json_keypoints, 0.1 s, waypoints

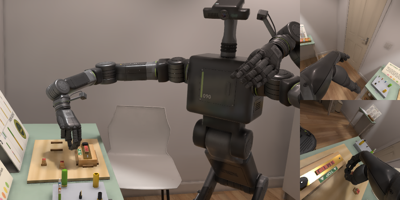R 504 -377 866, 0 0 -100, 26 97 0, 17, tips 15 28 124, 24 60 125, 6 61 125, -10 42 56, -22 42 51. L 468 225 1211, 43 -60 -68, -86 -50 -10, 96, tips 15 12 123, 21 -106 124, 4 -106 125, -13 -107 122, -28 -104 102. Camera 1345 562 1320, -80 -56 -21, -59 81 7
{"right": {"points": [503.7, -376.5, 985.8, 499.1, -395.0, 865.8, 508.9, -358.8, 865.7], "thumb": [14.8, 28.1, 124.5], "index": [23.6, 60.2, 125.4], "middle": [5.7, 61.0, 125.4], "ring": [-10.4, 42.1, 56.2], "little": [-21.9, 42.0, 51.1]}, "left": {"points": [417.3, 296.8, 1292.3, 418.4, 196.1, 1205.0, 518.3, 253.9, 1216.7], "thumb": [15.0, 12.0, 123.1], "index": [21.1, -105.6, 124.2], "middle": [4.0, -106.2, 125.3], "ring": [-12.6, -106.9, 121.5], "little": [-28.2, -104.4, 102.2]}}

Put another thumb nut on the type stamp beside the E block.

{"right": {"points": [496.8, -363.2, 985.0, 497.4, -375.1, 865.0, 496.5, -352.4, 864.9], "thumb": [15.8, 37.5, 122.2], "index": [22.8, 55.6, 124.4], "middle": [6.4, 57.2, 124.2], "ring": [-10.6, 42.4, 56.0], "little": [-21.3, 41.5, 51.9]}, "left": {"points": [415.8, 296.8, 1292.5, 418.0, 196.1, 1205.2, 517.3, 254.8, 1217.0]}}
